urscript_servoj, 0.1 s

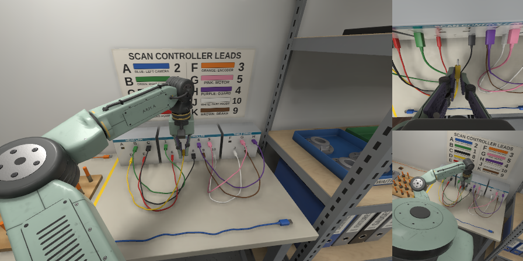R joints -50 113 79 95 -114 -97 -46, 728 -15 124, 3 -1 -100, -5 -100 1, 11. Torso joints 598. Base. Camera 246 -10 491, 86 -10 -49, -11 -99 0
servoj([-0.8798, 1.9789, 1.3765, 1.6518, -1.9817, -1.6904, -0.7954])
rq_move(232)
set_torso([0.598])
set_base([0.000, 0.000, 0.0000])

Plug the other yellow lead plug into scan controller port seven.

servoj([-0.8387, 1.9485, 1.4263, 1.5990, -1.9311, -1.6647, -0.7966])
rq_move(255)
set_base([0.000, 0.000, 0.0001])
